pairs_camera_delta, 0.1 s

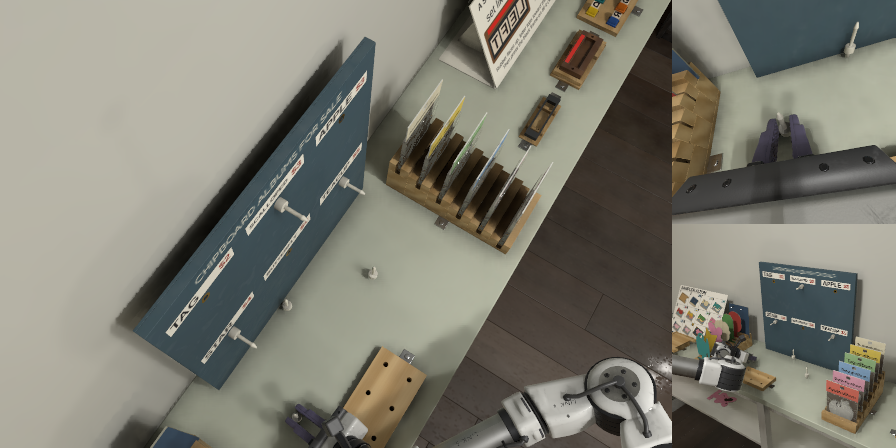R -67 339 1082, -66 -26 71, 60 -74 29, 17. Base. Camera 1162, 0 -37 -93

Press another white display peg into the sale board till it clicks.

position x=+0 y=+0 z=+0 grip=-17 | base forward=+0 left=+0 turn_left=+0.0
